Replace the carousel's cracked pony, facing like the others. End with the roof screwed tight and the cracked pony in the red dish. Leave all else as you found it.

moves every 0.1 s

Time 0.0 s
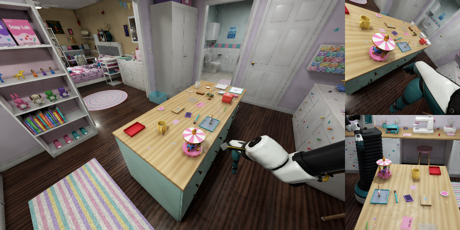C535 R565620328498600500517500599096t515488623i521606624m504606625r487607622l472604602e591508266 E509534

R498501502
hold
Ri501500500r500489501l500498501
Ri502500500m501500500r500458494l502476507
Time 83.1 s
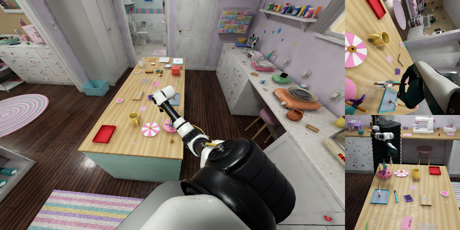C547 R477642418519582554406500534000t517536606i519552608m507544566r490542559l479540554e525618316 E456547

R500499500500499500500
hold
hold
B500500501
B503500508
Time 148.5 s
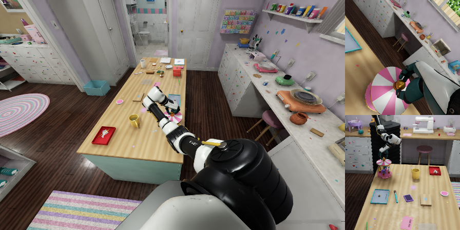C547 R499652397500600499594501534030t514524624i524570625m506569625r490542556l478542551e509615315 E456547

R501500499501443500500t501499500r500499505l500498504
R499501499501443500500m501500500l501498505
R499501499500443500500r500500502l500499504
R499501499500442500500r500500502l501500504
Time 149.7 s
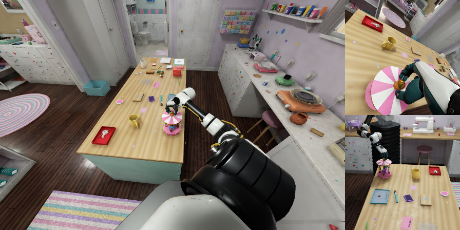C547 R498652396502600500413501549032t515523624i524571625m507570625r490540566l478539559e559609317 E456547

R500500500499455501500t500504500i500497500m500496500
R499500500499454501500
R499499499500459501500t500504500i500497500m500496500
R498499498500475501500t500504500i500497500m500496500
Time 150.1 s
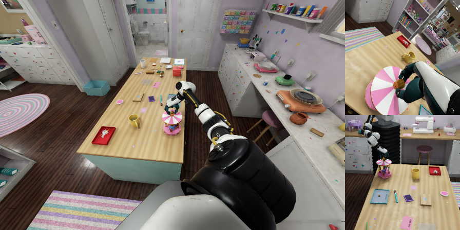C547 R499652396500600501401500489025t515527624i524568625m507567625r490540566l478539559e546604326 E456547

R499500498500492500500i500497500m500496500
R500500499500502500500t500499500i500496500m500496500
R500500499500508500500m500501500
R501501500500523499500t500501500i500501500m500499500
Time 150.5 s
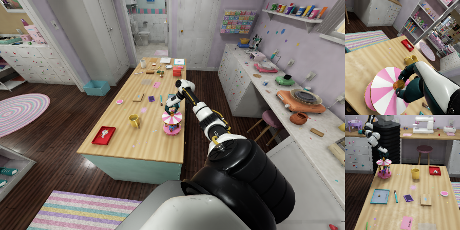C547 R498652396500600500401500486023t515526624i524565625m507564625r490540566l478539559e545604327 E456547

R501501500500538499500t501509498i499498499m499497498r500500499
R500501499500545500500t501514497i499495499m499494498r500500497l501500497
R499500498500544501500t502517495i499492498m499492497
R499500498501544501500r500500497
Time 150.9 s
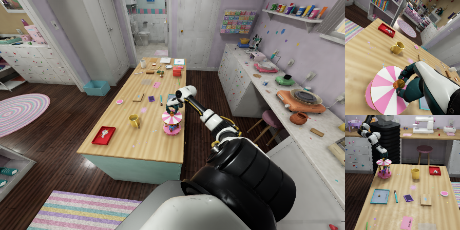C547 R499652397501600500409501542019t514530624i524565625m506563625r490540563l479539557e558608318 E456547

R498500499501545500500i499492497m500492497r500500497l501501498
R498500499501546500500l501501498
R498500500500549500500r500500497l500501498
R499500500500554500500t503516495i499493498l500500498
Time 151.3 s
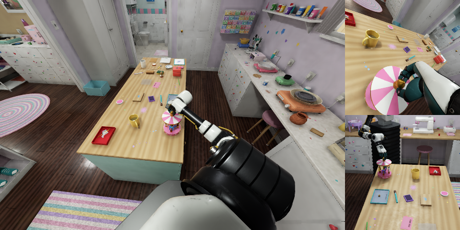C547 R499652396500600500445501584019t514530624i524564625m506562625r490540561l479540555e555617310 E456547

R499500500501557500500r500501497l500500498
R499500500501559499500
R499500500500559499500m500494498l500501498
R499500500500559499500r499501498
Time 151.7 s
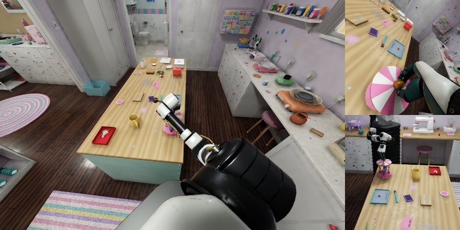C547 R499652397499600499531501595019t515529624i524564625m506562624r491541557l479540552e533625307 E456547

R499500500500559498500
R499500500500559498500
R499500500500558499500
R499500500500554499500
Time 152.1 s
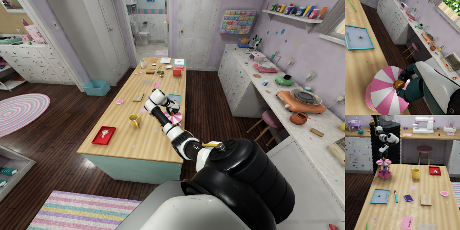C547 R499652397499600500591501541019t514529624i524564625m506562625r490542556l478541551e511617314 E456547

R500500499499548499500
R500499499499530499500
R500499499500512499500
hold
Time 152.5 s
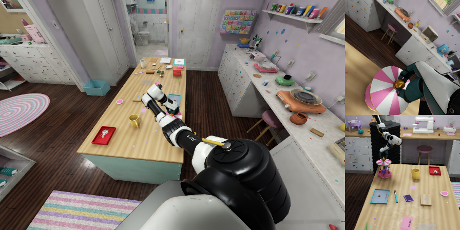C547 R499652396500600500600500498019t514529624i524564625m506562625r490542556l478541551e502607321 E456547

hold
Rr500501500l500501500
R501499500500499500500t502508498i499497499m500497499
R501499500500497500500t500499500i500501500m500501500r500499500l500499500
R501500500500494500500t500498500i500502500m500502500r500499500l500499500
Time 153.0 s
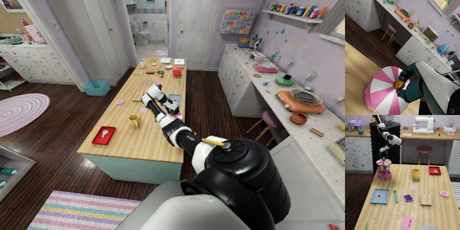C547 R499652396500600500600500498020t514529624i524564625m506562625r490543556l478542551e503607321 E456547

R500500500500489500500t500496500i500504500m500505500
R500500500499473500500
R500500499500457500500i500502500
R501501498500446500500i500501500m500503500r500499502l501499502
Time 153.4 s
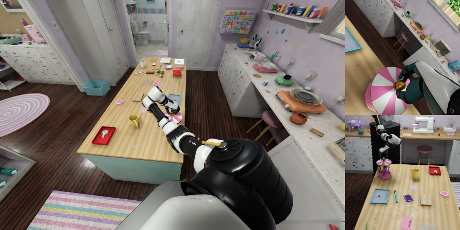C547 R499652397500600499594501535028t514524624i524568625m506567625r490541556l478541551e509615315 E456547

R500500498500444500500t501499500i500501500m500503500r500499506l501499505
R500500499500442500500l501499505
R499500499501442500500
R499501499501442500500i500501500r500500502l500500502
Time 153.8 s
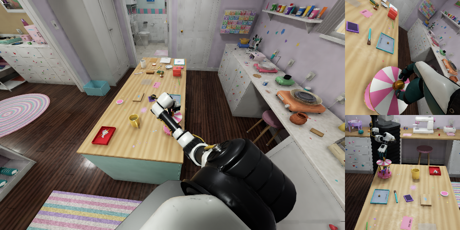C547 R499652397501600499539500592031t515524624i524569625m506570625r490540562l479539556e529625307 E456547

R499501499500443501500r500500502l500500502
R499500499500443501500r500500502
R499500499500445501500r500500502l500500502
R499500499499448501500r500500502
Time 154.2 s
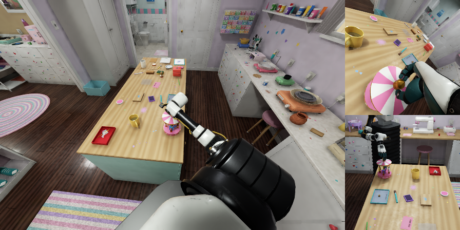C547 R499652396501600500461500592031t515523624i524570625m506570625r490540564l478539558e553619309 E456547

R499500500499453501500i500501500l501500501
R499500500499455501500
R499500500499456501500
R500500501499456501500m500499500
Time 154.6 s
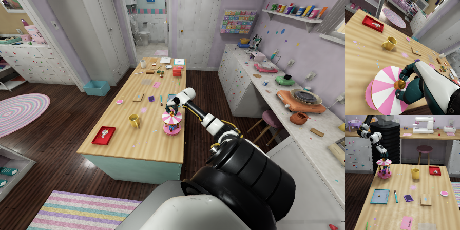C547 R498652396502600500413501549032t515523624i524571625m506570625r490540566l479539559e559609317 E456547

R500500501499456501500t500504500i500497500m500496500
R500500500499454501500
R499499499500458501500m500496500
R498499498500475501500t500503500i500497500m500496500
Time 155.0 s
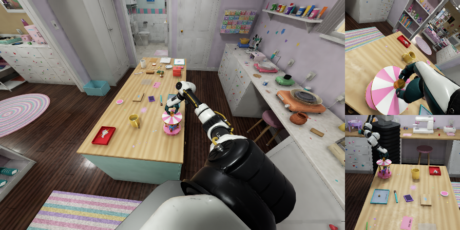C547 R499652397500600500401500489025t515527624i524568625m506566625r490540566l479539559e546604327 E456547

R498500498500493500500t500503500m500496500
R500500498500502500500t500498500i500497500m500495500
R500500499500508500500i500497501m500501500
R501501500500523499500m500501500
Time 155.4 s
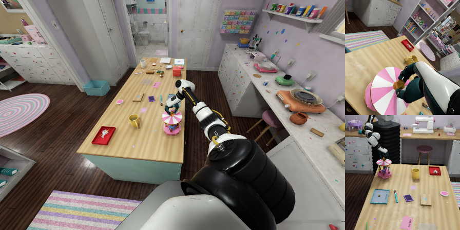C547 R498652396500600500401500486023t514526624i524565625m506564626r490540566l479539559e545604327 E456547

R501501500500538499500i500496500
R501501499500544500500t501504499i499498499m500497499
R500500498500544501500t501510498i499495498m500494498r500500498l500500498
R500500499501544501500t502516496i498492497m500491496r500500497
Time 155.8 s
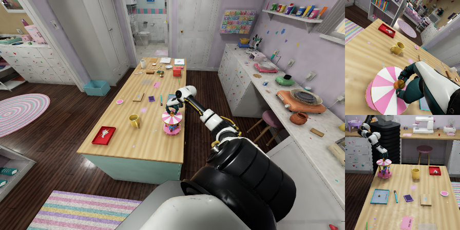C547 R499652397501600499406501534022t515527624i524564626m506565626r490540566l479539559e558608318 E456547

R499500500501545500500t501515496m500490496l500500497
R499500500501547500500r500500497
R500500500501549500500i499492498r500500497l501501498
R500500500500553500500l501501498
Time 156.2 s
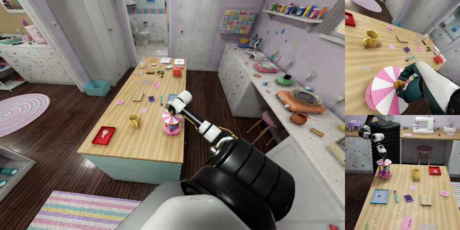C547 R499652397500600500453500588020t515529624i524563625m507563625r490540561l479540556e555617310 E456547

R500500500500557499500m499491497r500500497l501501498
R500500500500558499500
R500500500500558499500t501515496r500501497l500500498
R501500500500559499500
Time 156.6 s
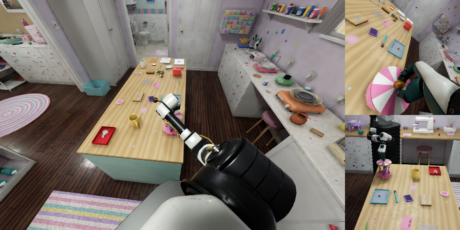C547 R499652397499600499532501595020t515528624i524562625m506563625r490541559l479541553e532625307 E456547

R501500499500559498500l500500498
R500500499500558498500
R500500499500557499500i499494498m500493497r499501499l500501499
R501500499500554499500
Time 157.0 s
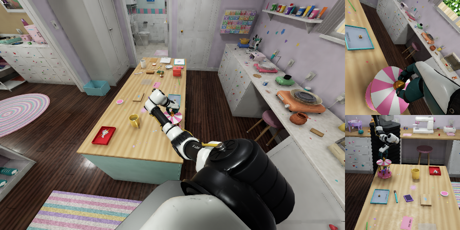C547 R499652397499600500591501541019t515528624i524562625m506563625r490541557l479541552e511617314 E456547

R501500498500547499500
R501500498500529499500r500501499
R501499499500511500500
hold
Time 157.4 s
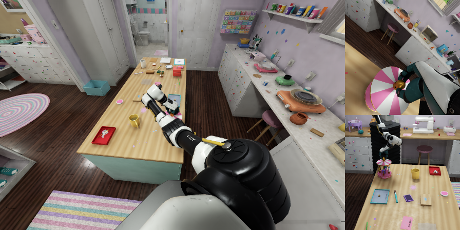C547 R499652396500600500600500497019t514528624i524562625m507563625r490542556l478542551e502606321 E456547

R501500499500500500500
hold
hold
Ri499495499
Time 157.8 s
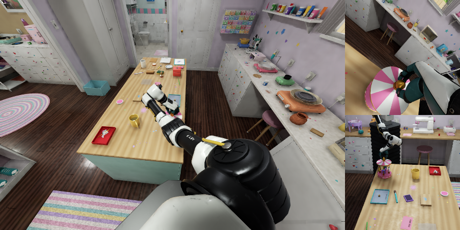C547 R499652396500600500600500497019t514528624i524562625m507563625r490543556l478542551e502606322 E456547

R500500499500498500500t501507498i499498499m500496498
R500500499500496500500t500499500i500501500m500501500
R501500499500494500500t500498500i500502500m500502500
R500500499500489500500t500496500i500504500m500504500
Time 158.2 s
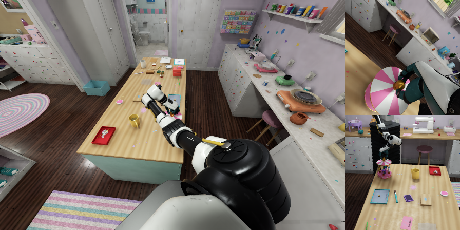C547 R499652396500600500600500503024t515525624i524564625m507565625r490543556l478542551e502607321 E456547

R500501499500473500500t500496500i500504500m500504500
R500501499500456501500
R501501498500446501500t500501500i500503500m500504500r500498502l500499502
R500500499501443500500t500501500i500503500r500498506l500499503
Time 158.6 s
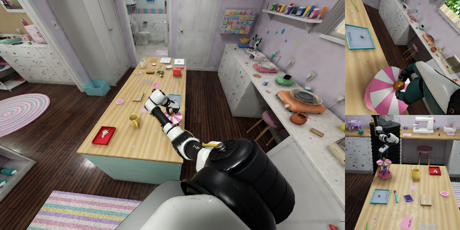C547 R499652397500600499579501561031t515523624i524568625m507569625r490541557l478541552e513619313 E456547

R499500499501442500500m500502500r500500505l501497504
R499500499501443500500r500500503l501499505
R499500499500443500500r500500502
R499501499500443501500r500500502l500500503
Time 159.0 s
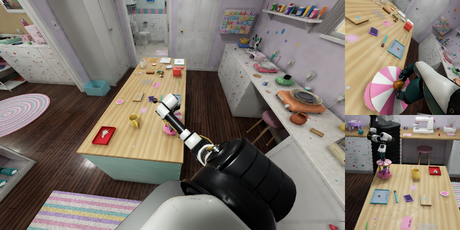C547 R499652397501600500520500598032t515523624i524570625m507571625r490541562l479539557e535625306 E456547

R499500500500443501500r500500502
R499500499500444501500r500500502l500500502
R499500499499448501500r500500502
R499500499499452501500
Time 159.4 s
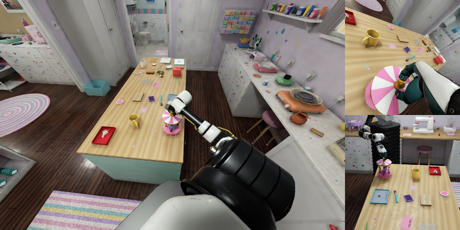C547 R499652396502600500445501583032t515523624i524570625m507571625r490541565l478539560e556616311 E456547

R499500500499456502500r500499501
R499500501499456502500
R500500501499456501500m500499500
R500500500500456501500t500504500i500496500m500495500
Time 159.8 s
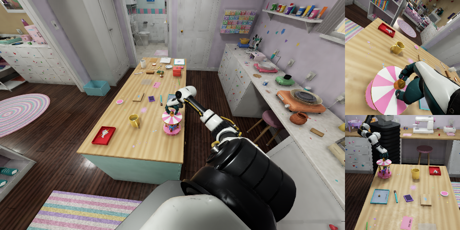C547 R499652397501600500404501527032t515523624i524570625m507570625r490540566l478539560e557608319 E456547

R499500500500455501500
R498499499499458501500t500504500i500496500m500495500
R498499498499475500500t500503500i500496500m500495500
R499500498500492500500t500500501i500496500m500495500
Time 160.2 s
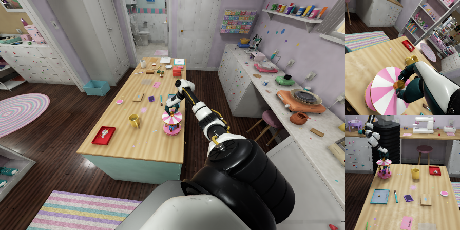C547 R499652396500600500402500482023t515526624i524564625m507564626r490540566l478539560e544603328 E456547

R500500499500502500500t500499500i500496500m500494500
R501500499500508500500i499495500m500500499
R501501500500523499500t501507498i499498499m499497498l500500499
R501501500500538499500t502515497i499496498m499494497r500501498l501500497
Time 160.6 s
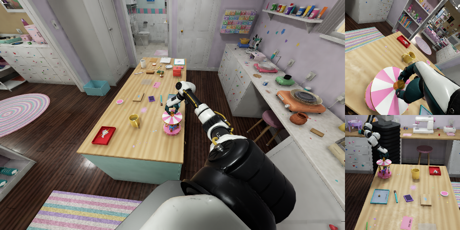C547 R499652396501600500400501503021t515526624i524563625m506563625r490540566l478539559e548605325 E456547

R501501499500544500500t502519495i498492497m499490496r500500497
R500500499501544501500r500500497l501501497
R500500499501544500500t501515496i498490497r500500497l501500498
R499500499501545500500r500500497l500500498
